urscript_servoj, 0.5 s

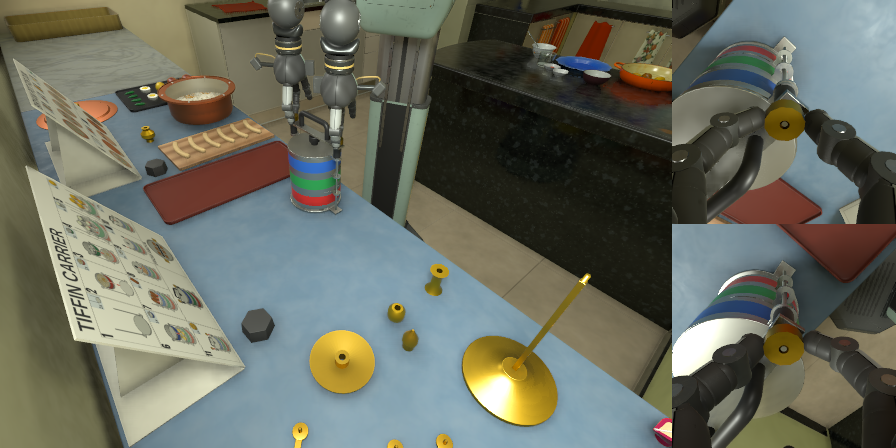R joints 116 30 -123 112 -64 13 -25, 492 -157 1079, 0 0 -100, -97 -23 0, 24, tips 0 -22 145, 23 102 129, 0 20 146, -23 100 131. L joints 106 4 -113 79 -71 19 -1, 562 -7 1080, 0 0 -100, 97 23 0, 24, tips 0 22 145, 23 -103 129, 0 -20 147, -23 -99 132. Torso joints 866. Base. Camera 1237 248 1456, -70 -26 -67, -37 93 2
servoj([2.0225, 0.5295, -2.1461, 1.9594, -1.1165, 0.2275, -0.4353]) # right
rq_move(207) # right
set_thumb([0.000, -0.022, 0.145]) # right
set_index([0.023, 0.102, 0.129]) # right
set_middle([0.000, 0.020, 0.146]) # right
set_ring([-0.023, 0.100, 0.131]) # right
servoj([1.8434, 0.0676, -1.9680, 1.3859, -1.2476, 0.3355, -0.0240]) # left
rq_move(206) # left
set_thumb([0.000, 0.022, 0.145]) # left
set_index([0.023, -0.103, 0.129]) # left
set_middle([0.000, -0.020, 0.147]) # left
set_ring([-0.023, -0.099, 0.132]) # left
set_torso([0.866])
set_base([0.000, 0.000, 0.0000])

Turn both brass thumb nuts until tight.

servoj([1.9899, 0.5452, -2.0973, 1.9572, -1.1609, 0.2141, -0.0875]) # right
rq_move(246) # right
set_thumb([0.000, 0.015, 0.123]) # right
set_index([0.023, 0.093, 0.137]) # right
set_middle([0.000, -0.031, 0.110]) # right
set_ring([-0.023, 0.091, 0.138]) # right
servoj([1.8609, 0.0632, -1.9939, 1.3976, -1.2226, 0.3532, -0.1986]) # left
rq_move(247) # left
set_thumb([0.000, -0.017, 0.122]) # left
set_index([0.023, -0.092, 0.138]) # left
set_middle([0.000, 0.031, 0.110]) # left
set_ring([-0.023, -0.091, 0.139]) # left
set_base([0.000, 0.000, 0.0002])
